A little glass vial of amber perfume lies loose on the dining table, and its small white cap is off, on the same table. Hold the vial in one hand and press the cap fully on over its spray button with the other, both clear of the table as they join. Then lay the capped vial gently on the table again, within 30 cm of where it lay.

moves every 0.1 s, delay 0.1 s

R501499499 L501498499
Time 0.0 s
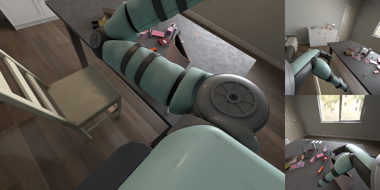C559 R533538359454570555578503562080t513490603i518589604m503590605e482556319 L402543309566560544559494419081t513510603i518411604m503411605e382557208

Rm500499500
Ri498500500m500484499
Ri496500500m500463488
Ri496500500m501452468
Ri497500500m502462463
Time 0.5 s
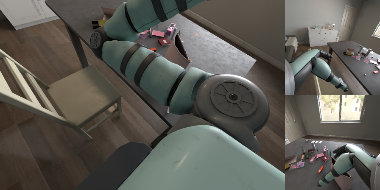C559 R533538359454570555578503562069t513490603i515589604m504555595e482556319 L402543309566560544559494419081t513510603i518411604m503411605e382557208

Rm502482471
hold
Rm500498494
Rm500500496
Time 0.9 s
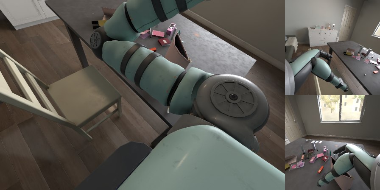C559 R533538359454570555578503562060t513490603i513589604m505537566e482556319 L402543309566560544559494419081t513510603i518411604m503411605e382557208

R503499499500499500500t500506501i499495501
R506500498499497501500t500509500i499490498
R511501496497494502500t500511495i500488494
R516503494495490502500t500513488i500487487
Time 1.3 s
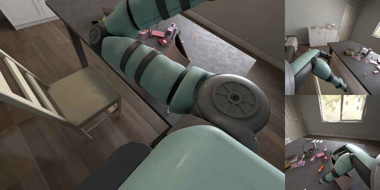C559 R536539359450570551575506566047t513498604i513578603m505537563e482549320 L402543309567560544559494419081t513510603i518411604m503411605e382557208

R521505493494487502500t500512487i500489488
R524506492493486503500t500511490i500490492
R524508491493485503500t500505499i500499500
R522510491494484502500t500510498i501491497m500500498
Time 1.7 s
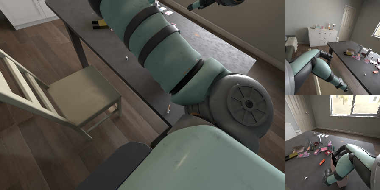C559 R545543355437571531558516580027t513511591i513566592m505537563e490521322 L402543309566560544559494419081t513510603i518411604m503411605e382557208

R520512490496483501500t500502499i500496500m500500499
R517514488499483500500t500503498i500498498
R515515488500483500500t501510496i501491497m500500499
R514516488501483500500t501500500i500500501m500500501
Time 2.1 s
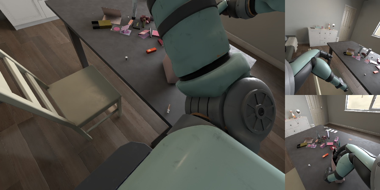C559 R552550350430571511535519592020t513517590i514562590m505537562e506502324 L402543309567560544559494419081t513510603i518411604m503411605e382557208

R512517487502483500500t500501500i500496500m500499500
R511517487503483499500t500496501i499505502m500500501 L501499499
R509518487504483498500
R506519487505483497500
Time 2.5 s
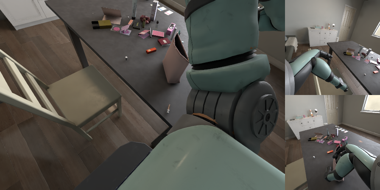C559 R556558344430571496509515599019t514517590i514561591m505537562e523493324 L402543309566560544559494419081t513510603i518411604m503411605e382557208

R503520486506484496500t500499500
R501520486507485496500
R500520486507485495500
R500521486508484495500
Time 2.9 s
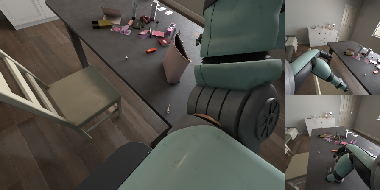C559 R557568338437576487485504599021t514516590i514563592m505537562e534491325 L402543309566560544559494419081t513510603i518411604m503411605e382557208

R500521486508484495500e522499500
R501520486508485495500
R500520485507485494500
R499521485507485494500
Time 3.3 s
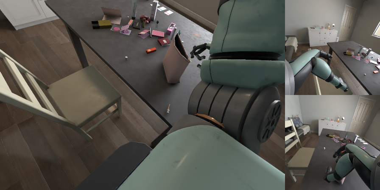C559 R557579332447583483462494592021t514516590i513563592m505537562e545492325 L402543309566560544559494419081t513510603i518411604m503411605e382557208

R498521486507485494500
R497521486507485493500
R496521486508485492500
R496521485508486491500
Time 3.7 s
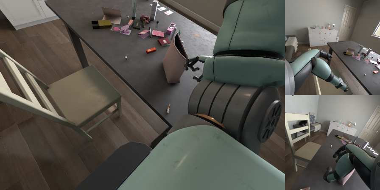C559 R556590326460590482441489580021t514516590i513563592m505537562e551495327 L402543309566560544559494419081t513510603i518411604m503411605e382557208

R496521485507486491500
R495521485507486491500
R495521486507486491500
R495521486507486491500
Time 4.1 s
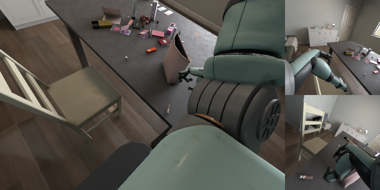C559 R554600320476596486424490564021t514516590i513563592m505537562e554499329 L402543309566560544559494419081t513510603i518411604m503411605e382557208

R495522485508486491500
R496522484508486491500
R496522486507486491500
R496522487506487492500
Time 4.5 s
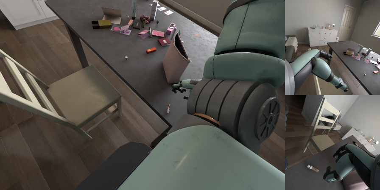C559 R552611314491599494411495545021t514516590i513563592m505537562e558504331 L402543309566560544559494419081t513510603i518411604m503411605e382557208

R496522489505490493500
R498523491504493495500e524516500
R499523494503495497500e532516495
R500521497e532515492
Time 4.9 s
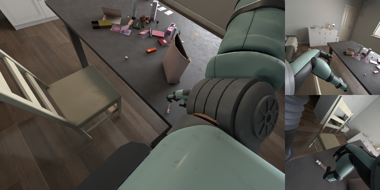C559 R551623311500600500406500533021t514516590i513563592m505537562e570512331 L402543309566560544559494419081t513510603i518411604m503411605e382557208

R500516499e526513492
R500510499e516509495
R500504499e508504497
Re502502499
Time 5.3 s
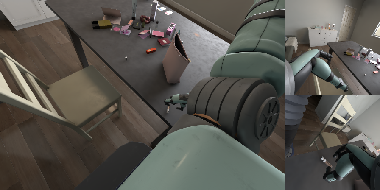C559 R551628311500600500406500533021t514516590i513563592m505537562e578516328 L402543309566560544559494419081t513510603i518411604m503411605e382557209

hold
hold
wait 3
R500497498
hold
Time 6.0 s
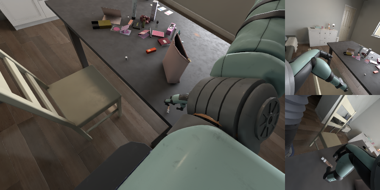C559 R551628311500600500406500533021t514516590i513563592m505537562e578516329 L402543309566560544559494419081t513510603i518411604m503411605e382557208

hold
Ri500499500
R499501498t501505500i501495500
R497504498e510504496
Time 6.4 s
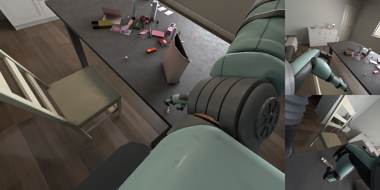C559 R551628310500600500406500533020t514517590i514562592m505537562e578516328 L402543309566560544559494419081t513510603i518411604m503411605e382557208

R495507499i501495500e515508493
R494510499e516512493
R496511498e515513494
R497509499t499499500i500498499e513512494
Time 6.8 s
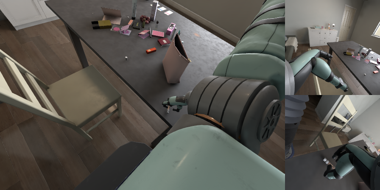C559 R549633310500600500406500533013t515521590i515557592m505537562e585521326 L402543309566560544559494419081t513510603i518411604m503411605e382557209

R498508499t500504499i501494498m500500498
R500507499t500499500i500499500m500499500
R501505499t500503499i500497499m500500499
R501502499t500499500i499503501m500500501
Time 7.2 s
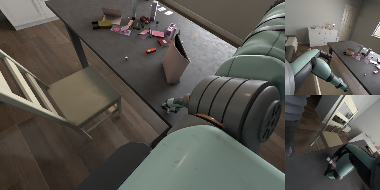C559 R548637310500600500406500533010t514522590i515554591m505536562e589526324 L402543309566560544559494419081t513510603i518411604m503411605e382557209

R500500499
Rt500499501
hold
Ri500502501
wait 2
R500500499
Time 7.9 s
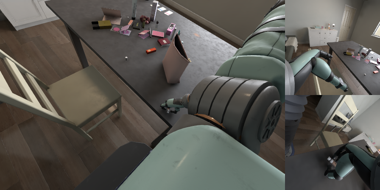C559 R548638310500600500406500533012t514522591i515556591m505537562e589526323 L402543309566560544559494419081t513510603i518411604m503411605e382557209

R500502499
Ri499502501
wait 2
Rt500505500i500496501
hold
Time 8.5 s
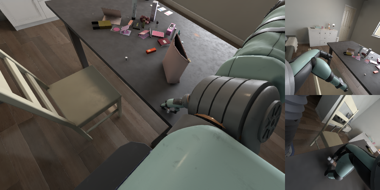C559 R548638311500600500406500533011t514522590i514556591m505537562e589526323 L401543309566560544559494419081t513510603i518411604m503411605e382557209

hold
Ri501496501
Ri500496501
hold
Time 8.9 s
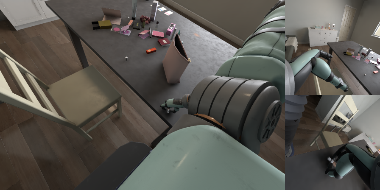C559 R548638310500600500406500533005t514527590i515552591m505537562e590526323 L402543309566560544559494419081t513510603i518411604m503411605e382557209

Rt501502501i500496501
hold
Rt500503501i500496501
Rt501502499i501497499
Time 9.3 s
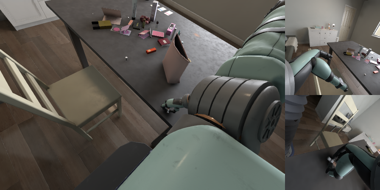C559 R548638310500600500406500533002t514528590i515549591m505537562e590526323 L402543309566560544559494419081t513510603i518411604m503411605e382557209

Rt502511494i502490494m500500498
Rt503518489i504484489m500500497
Rt503519488i504483488
Rt503519489i504483489m500500497
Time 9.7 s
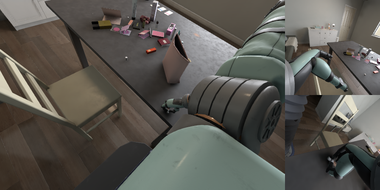C559 R548638310500600500406500533000t515530589i516547590m505537560e590527323 L402543309566560544559494419081t513510603i518411604m503411605e382557209

Rm500500497
hold
Rm500500497
Lm500501500
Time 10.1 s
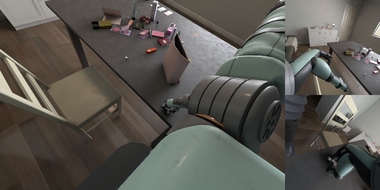C559 R548638310500600500406500533000t514531589i516547590m505537556e590527323 L402543309566560544559494419081t513510603i518411604m503411605e382557209

Li498500500m500513500
Rm500500498 Li497500500m500540488
Li496500500m501547471
Li496500500m502538460
Rm500501499 Li498500500m502518467
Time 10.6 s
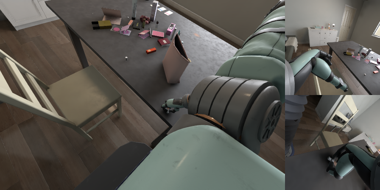C559 R548638310500600500406500533000t514531589i516547590m506537554e590527323 L402543309566560544559494419066t513510603i515411604m504453588e382557209

hold
Lm500501494
hold
R501499499 L503500499500500499500t500495501i500505501
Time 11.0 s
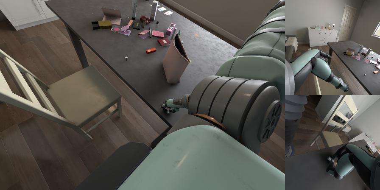C559 R548638310500600500406500533000t514531589i516547590m506538553e590527323 L402543309566560544559494419061t513511603i513411604m505463563e382557209

R501495499 L508503500500500497500t500491500i500511498
R501489499500501500500 L516508502500500494500t500488496i500511496
R499481500499501500500 L525514503500500491500t500487489i500512488
R496476501497502500500 L533519504500501487500t500488487i500510488
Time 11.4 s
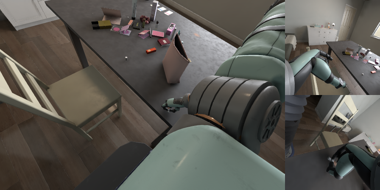C559 R548635310500600499406500534000t514531589i516547591m506538553e585521325 L407546310570556544558490419044t513500602i513423602m505463563e383561209

R493474503494505500500i504482487e475471506 L538524506500501484500t500490490i500510491
R490474506491508500500 L541526506500501483500t500494497i499500500
R487475509488510501500 L543525506500501483500t500494499i500504499m500500499
R486475510487511502500 L544525506500501483500t500498499
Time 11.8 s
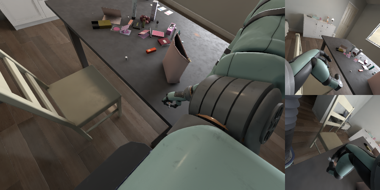C559 R544624312499599488409504542000t514531589i516547591m506538553e573508327 L425557313582538543553476419028t513488592i513432593m505463563e387573212

R486476510486511501500 L544526506501501484500t500496499i500502498e521538510
R485476510486511501500 L544526506500501484500i500503500e525540510
R485477510486511501500 L543526506500501483500t500495498i501507498
R485477510486512501500 L544526506500500483500t501488497i502514495m500500497
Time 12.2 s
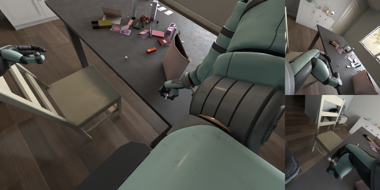C559 R538613317494595468418514555000t514531589i516547591m506538553e560496325 L445568316590516542544463418023t513484591i513436592m505463562e398590216

R486476510486512502500 L544525506500500483500t500501500i500501500m500500501
R486476510486512502500 L544525506500501483500t500503501i499496502m500500501
R486477510486512501500 L544526506500501483500
R485477509486512501500 L544526506500500483500
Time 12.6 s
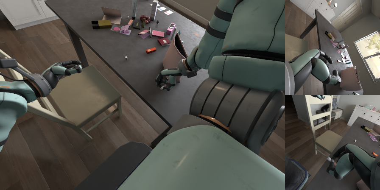C559 R531603321486585450428526565000t514531589i516547591m506538553e544489322 L465579320591491541532453418018t513482590i514439591m505463562e414605218

R485477509486512502500 L544526506500500484500i500499500e533519502
R486477509486512502500 L543525506500500484500e520508504
R486478509486511502500 L540523506500500485500e521507506
R483479509485511502500 L532518506500501487500e521506506
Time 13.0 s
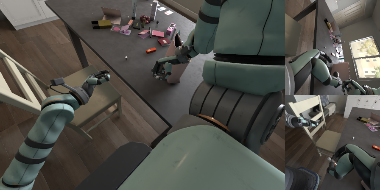C559 R524593326474573436439539569000t514531589i516547591m506538553e532486319 L484590323586469540519446418021t513484591i514438592m505463562e427612220

R479481508485511502500 L521511506500500491500e514502507
R474484506485510503500e472506499 L510502505500500494500e505498507
R468488505485509505500e472510502 L501495504e499496507
R463491504485509506500e478511503 L495493503e496496505
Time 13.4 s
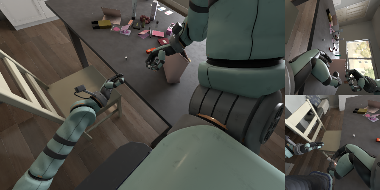C558 R516583330461555426448553567000t514531589i516547591m506538553e523485318 L495592327582458539511445417021t513484591i514437592m505463562e434610223

R461493503485509506500e471515503 L496494502e496496504
R460493502485508506500e451526499 L498495500e497497503
R459494502485508507500e441534495 Le498498501
R459495502485509507500e447537492
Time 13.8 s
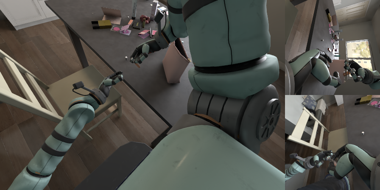C559 R495581331448533421451564559000t514531589i516547591m506538553e501497316 L491592327582458539511444418021t513484591i514437592m505463562e430611224

R462495502486509506500t504517490e457533489
R470497500488507505500e468530491
R480500498491506505500e477525494
R490504496494504504500e485521498
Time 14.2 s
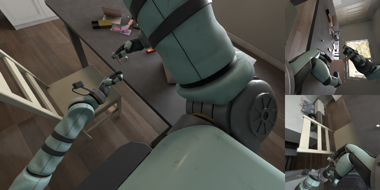C559 R480580332438513423452572550000t514531589i516547591m506538553e487510312 L491592327582458539511444418021t513484591i514437592m505463562e431611223

R500506495e492514501
R504505496e496509502
R504503496500501500500e495509500
R503502497
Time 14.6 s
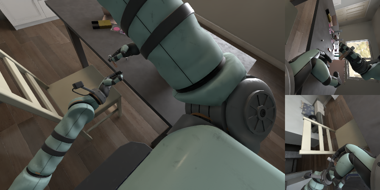C559 R479582331436508424452573549000t514531589i516547591m506538553e484515312 L491592327582458539511444418021t513484591i514437592m505463562e430611223

R501500498
hold
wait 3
L501497498
L501496497
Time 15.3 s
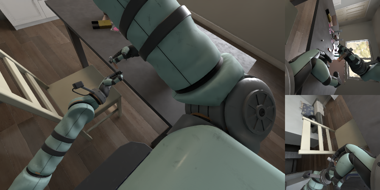C559 R479583330435508424452573549000t514531589i516547591m506538553e484515312 L491592327582458539511444418021t513484591i514437592m505463562e431611223

hold
hold
hold
L499497500t501495500i501505500
L498496502502499501500t501494498i501505498m500500499
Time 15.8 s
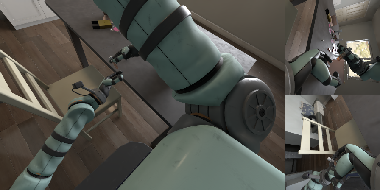C559 R479583330435508424452573549000t514531589i516547591m506538553e484515312 L491592327582458539511444418021t513484591i514438592m505463562e431611223

L496495504503498502500t500498500i500502500m501500500
L495493505504498502500t500498499i500504499
L494491504t501492498i502510497m500500498
L494491503502499501500t500499500i500501500m500500501
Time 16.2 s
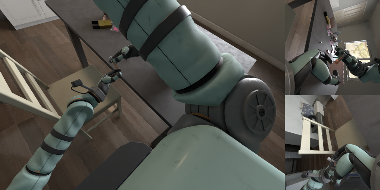C559 R479583330435508424452573549000t514531589i516547591m506538553e484515312 L489590329582458539514449415014t514480590i514443591m506463562e429609225

L495492503t501496499i501504499m500500499
Rt505517491i504482486 L496492502t500503501i499495502m500500501
L497493500
L498495499t500503501
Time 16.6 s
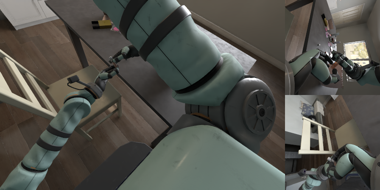C559 R479583330435508424452573549000t514531589i516547590m506538553e484515312 L487587331582458539515450415010t514476590i515445591m506463562e428608227

Li499497501
L500497499
hold
hold
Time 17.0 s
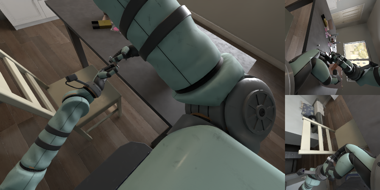C559 R479583330435508424452573549000t516530590i516546590m505538553e484515312 L486586331582458539515450415013t514479590i514443592m505463562e428608227

Lt500498500i500502500
Lt500495500i500505500
hold
Li500505500
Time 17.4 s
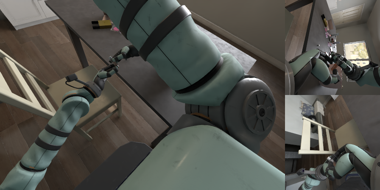C559 R479583330435509424452573549000t516530590i516546590m505538553e484515312 L486586331582458539515450415009t514475590i514446592m505463562e428608227

Lt500499500i501505500
Lt500503500i501505500
Li501506500
Li501506499
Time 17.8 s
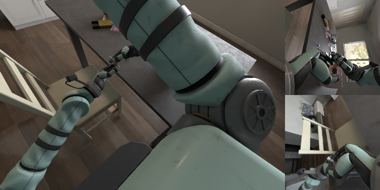C559 R479583330435509424452573549000t516530590i516546590m505537552e484515312 L486587331582458539515449415008t514477591i515449593m505463562e428608227

L501497498i501507499
Li501507499
Li501507499
Lt500499500i501503498
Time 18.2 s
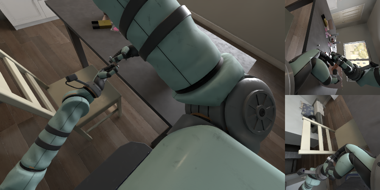C559 R480583330435509424452573549000t516530590i516546590m506537552e484515312 L486587331582458539515449415007t514478590i515452593m505463562e428608227

Rt502519489 Lt500496499i501505497m500500499
Lt500495500i501504498m500500501
Lt500495500
Lt500499500i500502499m500500501
